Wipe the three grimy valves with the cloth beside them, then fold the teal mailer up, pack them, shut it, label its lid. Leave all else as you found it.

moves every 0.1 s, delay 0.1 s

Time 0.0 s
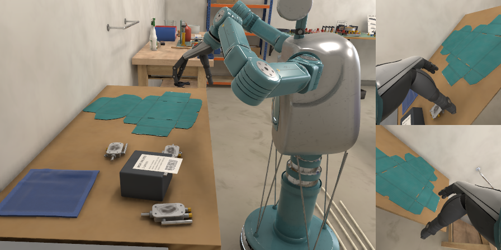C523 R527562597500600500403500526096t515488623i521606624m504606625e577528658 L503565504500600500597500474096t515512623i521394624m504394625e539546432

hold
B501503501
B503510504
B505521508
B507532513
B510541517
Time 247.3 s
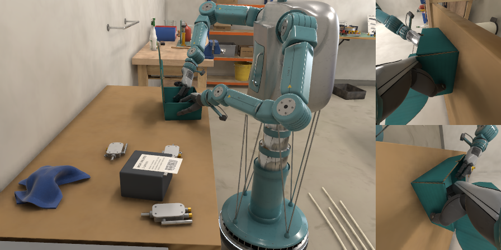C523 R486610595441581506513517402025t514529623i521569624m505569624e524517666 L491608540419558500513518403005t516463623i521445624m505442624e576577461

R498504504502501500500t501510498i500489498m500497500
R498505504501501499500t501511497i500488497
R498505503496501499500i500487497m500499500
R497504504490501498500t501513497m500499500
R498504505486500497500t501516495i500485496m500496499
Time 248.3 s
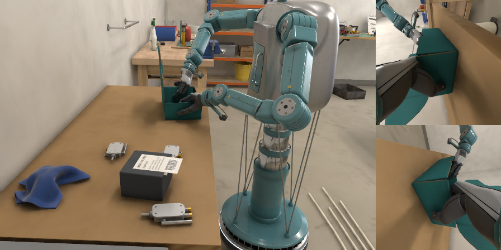C523 R486610597444581482512486402018t512532622i522566625m505565624e536534682 L491608541419558500514518403005t516463623i521445624m505442624e576577461

R499503502489500498500t506520493m500492497
R499503501t506521493i499483494m500492497
Rt507522492i498484494m500491497
hold
Rt507521493i499487495m500493498
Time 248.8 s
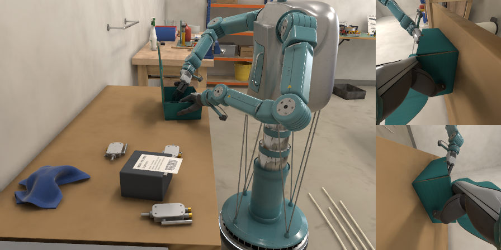C523 R485610598445579473511475404004t512538621i521556623m505559623e540539685 L491608541419558499514518403005t516463623i521445624m505442624e576577461

Rt507520492m500493497
R501502497500500502500t506516494i500491496m500494498
R501502496501501507500t506512496i499493497m500496498
R500501496503502512500t506510497i499495498
R500501496503502514500t506509498i499497499m500497499
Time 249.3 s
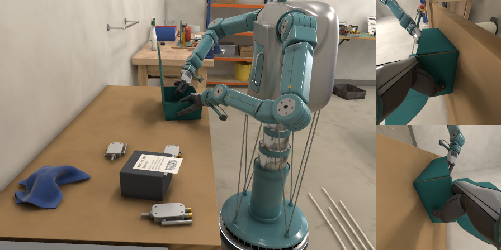C523 R485610597437574476511479403005t512537622i521556623m504559623e543544686 L491608540419558499514518403005t516463623i521445624m505442624e576577461

R499500497502502514500t505508498m500498499
R499500498501502513500t504508498i500498500
R498500498499502512500i500499500
R498501498498502511500t500508498m500499500
R498503499498501510500t498510497i500497499m500497499
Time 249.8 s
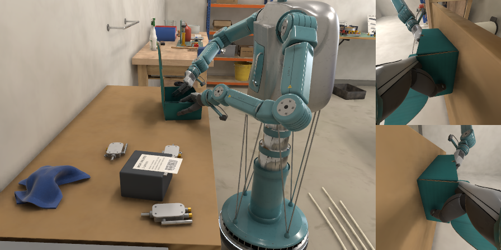C523 R484609597424562480511483402007t518535623i521556624m504558623e551555687 L491608540419558499514518403005t516463623i521445624m505442624e576577461

R499506499
R499509499500500505500t497510497 L498508499499500504500
R499510499
R499511499t500511497i500497499m500499500
R499513499
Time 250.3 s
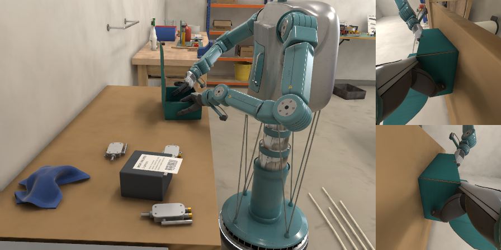C523 R484608597421559481511482402006t516536624i521556624m504559623e553557687 L491608540418558499514518403005t516463623i521445624m505442624e576578461

R499513499
R499513499
hold
hold
R499506499t501513495i499494498m500497499 L498504499
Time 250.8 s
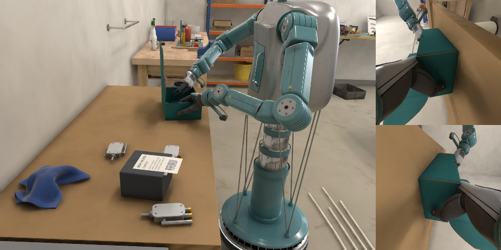C523 R484609597422560481510482402006t516536624i521556624m504559624e552556687 L491608540419558499514518403005t516463623i521445624m505442624e576577461

R499501499 L498501499t502480492i499511495m500506497
R499500498t500504499i500498499m500499500 L498501499t501493498i500504499m500502499
Rt500499500i501500500m500501500 Lt500501500i500499500m500499500
Rt500498500i501501500m500502500 Lt500501500i500499500m500499500
Rt499498500i500502500m500503500 Lt500501500i500498500m500498500
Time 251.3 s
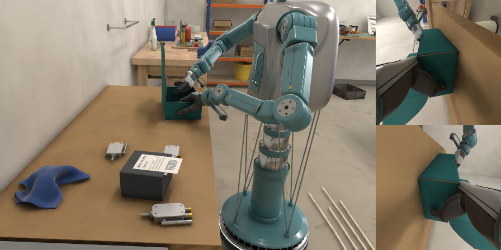C523 R484608597420557481511483402008t516535624i521556624m504560624e553557687 L491607540418557499513518402008t517465624i521444624m505441625e577578461

Rt500498500i500503500m500503500 L499503498t499501500i500498500m500497500
Rt499494500i500507500m500506500 Lt499506499i500494500m500494500
Rt499492500i500509501m500506501 L500503499t499510500i500490501m500492501
Ri500508501m500505501 Lt499508500
Ri500505501m500503501 Lt499505501i500494501
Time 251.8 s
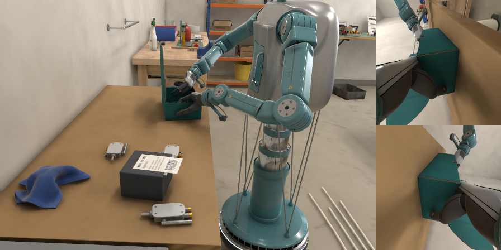C523 R483608597420556480512483402023t515528624i521564624m504567625e554558687 L490607540417555499513518402023t516472624i521436624m505434625e577578461

R501500500t500497501i500504501m500503501 L501500499i500496501m500497500
R504481500t500496500i500505500m500504500 L503481499t500503501i500495501m500496500
R506459501t500497500i500503500m500503500 L506459499t500502500i500497500m500497500
R508446504t500495500i500506500m500505500 L507448498t500506500i500494500m500494500
R508449507500501499500t500497500i500503500m500502500 L505452496501499499500t500501500i500499500m500499500
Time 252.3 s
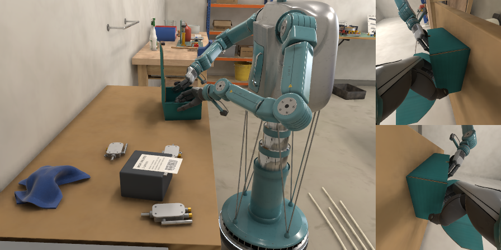C523 R485596597419555480512483402034t515522624i521571625m504571625e552548691 L492596540417555499513518402033t515477625i521429625m505429625e574573457

R505464510499505494500t500494500i500506500m500506500 L499469492503495494500t500506500i500494500m500494500
R502479513498509488500t500498500i500502500m500502500 L495486489505490489500t500502500i500498500m500498500
R501489516497511485500t500494500i500505500m500506500 L493496485507488487500t500507500i500494500m500494500
R500492518497512485500t500498500i500502500m500502500 L494498483507488486500t500502500i500499500m500499500
R501493519497512485500t500494500i500506500m500506500 L496497480507488486500t500506500i500494500m500494500
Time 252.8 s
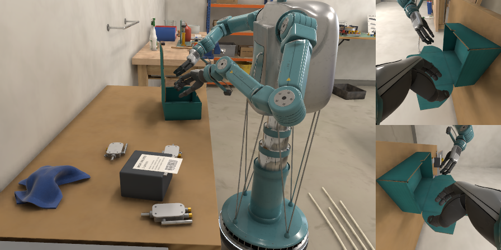C523 R488582605429569490493478403048t515516624i521578625m504578625e554535696 L491585534429570492532522408047t515484625i521422626m504422625e570570455

R500493520498512485500t500498500i500502500m500502500 L498495480507488486500t500501500i500498500m500499500
R500493520498512484500t500494500i500506500m500505500 L499494479507488486500t500506500i500494500m500494500
R500493519497512484500t501498500i500502500m500501500 L500493479507488487500t500502500i500499500m500499500
R500493520497512485500t501494500i500506500m500506500 L502492479507487487500t500507500i500494500m500494500
R500493520498512485500t500498500i500501500m500502500 L505491479507487486500t500502500i500498500m500498500
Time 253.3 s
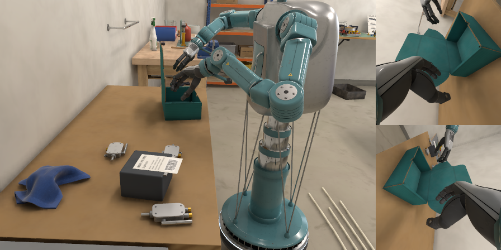C523 R489579614447585498469478407057t515511624i521583625m504582625e557527699 L491583524448585488554522419056t515488625i521418626m504418625e568564452

R500493520498512484500t500494500i500505500m500506500 L508490479507488486500t500506500i500493500m500493500
R500494520497512484500t500498500i500501500m500501500 L511490480507488486500t500502500i500498500m500498500
R500494520497512485500t500494500i500506500m500506500 L514490481507488486500t500506500i500494500m500494500
R500494520498512485500t500498500i500502500m500502500 L517490481507488486500t500503500i500498500m500497500
R499493520498511485500t500494500i500506500m500506500 L519490482507488487500t500506500i500494500m500494500
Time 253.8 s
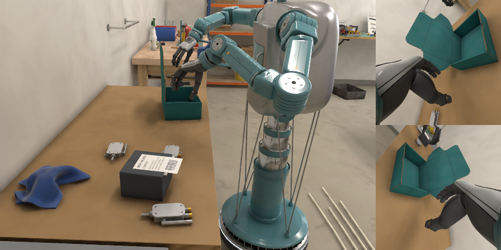C523 R490576625472596502445486418069t515505624i522589625m504589625e560522701 L497578513474596491575514435069t515495625i521411626m504411626e570556446

R499494520498511484500t500498500i500502500m500502500 L521491483507488487500t500503500i500497500m500497500
R499494521497512484500t500494500i500506500m500506500 L523492485507488486500t500506500i500494500m500495500
R500495520498512486500 L522493486507489487500
R500496513499507491500 L514495491504493491500
L506498497
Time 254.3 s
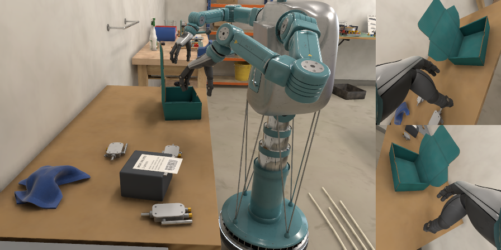C523 R492573636499600500427499432082t515498624i522595625m504595625e562520701 L509573505499600500589501454083t515502625i521404626m504405626e577544440

hold
hold
hold
hold
L488508486498494501500
L475515473497488502500
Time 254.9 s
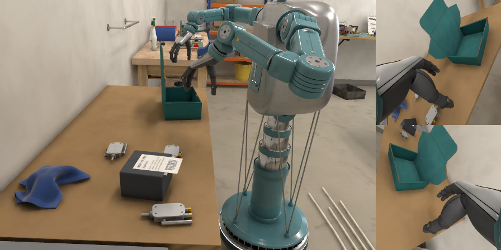C523 R492573636500600500427500431083t515498624i522596625m504596625e562520701 L508574503499600499590500457084t515503625i521404626m504404626e576544440

L467518466497487502500
L465517466496488503500
L466517465496487503500
L469516463496487503500t501501500m500499500
L478515458496487503500
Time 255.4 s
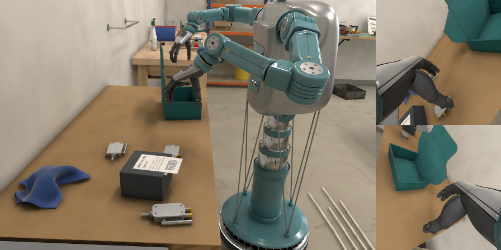C523 R492573636500600500427500431083t515498624i522596625m504596625e562520701 L490583485497600493598502479084t515503625i521404626m504404626e574550442

L487514454496488503500i500499500m500498500
L495517456496489502500
L499521464497492502500
L501525479498495501500
L501525492
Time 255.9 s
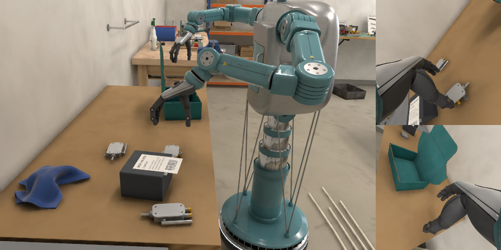C523 R492573636500600500427500431083t515498624i522596625m504596625e562520701 L486592466495599487600505494086t515504625i521403626m504403626e580549441

L500517499
L500507500
hold
hold
hold
